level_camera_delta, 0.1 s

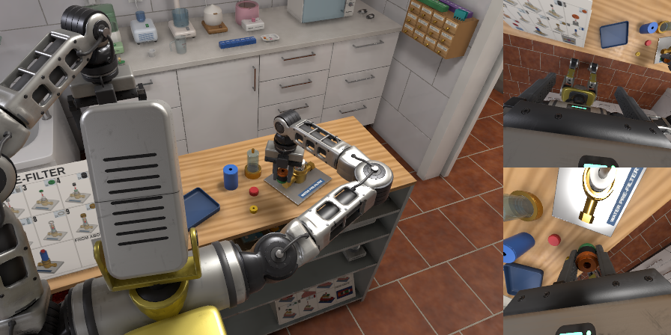R 103 822 833, -1 100 0, 97 1 -23, 33. L -273 467 616, 0 100 0, 94 0 35, 110. Base. Camera 931, 1 68 73, 100 -1 0

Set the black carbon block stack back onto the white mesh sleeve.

R525461536500500500496 L500500500 B500500500
